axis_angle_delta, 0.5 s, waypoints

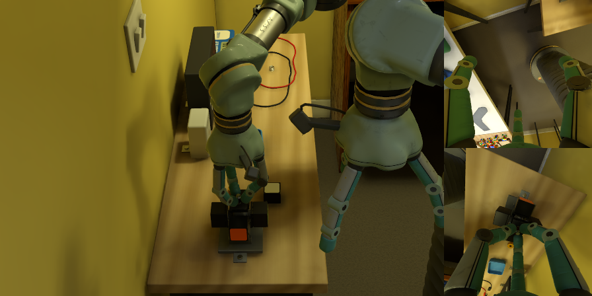R 622 -63 105, 0 0 -100, 90 -43 0, 9, tips 0 -12 147, 11 6 146, -11 7 146. L 512 230 305, 0 0 -100, 0 -100 0, 142, tips 0 82 147, 71 -41 147, -71 -41 147. Camera 783 786 862, -13 -79 -60, -97 21 -7

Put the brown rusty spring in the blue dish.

right position: 0.0 0.0 2.3; gripper: 0.0; thumb: 0.0 0.6 -0.3; index: -0.5 -0.4 -0.3; middle: 0.6 -0.4 -0.3
left position: 0.0 0.0 0.0; rotation: 0.50 -0.86 0.06 0.1
